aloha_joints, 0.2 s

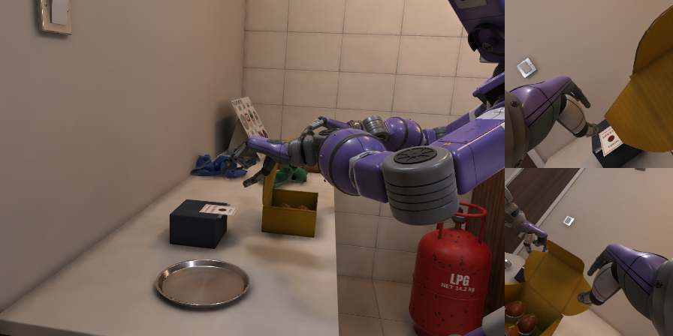R joints 70 51 -50 119 20 -18 44, 563 -50 199, 56 53 -64, 49 41 77, 25, tips 15 19 125, 15 74 126, 6 43 74, -10 40 66. L joints 82 61 -64 119 -4 -63 81, 619 253 169, 64 9 -77, -76 -11 -64, 24, tips 15 -20 125, 15 -74 126, 6 -43 74, -10 -40 66. Torso joints 388. Base. Camera 176 1079 399, 43 -87 -22, -89 -45 5
[1.423, 1.060, -1.111, 2.070, -0.063, -1.101, 1.421, 0.25, 0.015, -0.020, 0.125, 0.015, -0.074, 0.126, 0.006, -0.043, 0.074, -0.010, -0.040, 0.066, 1.216, 0.898, -0.875, 2.077, 0.355, -0.320, 0.763, 0.26, 0.015, 0.019, 0.125, 0.015, 0.074, 0.126, 0.006, 0.043, 0.074, -0.010, 0.040, 0.066, 0.388, 0.000, 0.000, 0.000]

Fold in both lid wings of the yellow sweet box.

[1.426, 1.060, -1.110, 2.071, -0.060, -1.102, 1.420, 0.25, 0.015, -0.019, 0.125, 0.015, -0.074, 0.126, 0.006, -0.043, 0.074, -0.010, -0.040, 0.067, 1.327, 0.880, -0.932, 1.969, 0.364, -0.419, 0.800, 0.26, 0.015, 0.019, 0.125, 0.014, 0.074, 0.126, 0.006, 0.043, 0.074, -0.010, 0.040, 0.066, 0.387, 0.000, 0.000, 0.000]
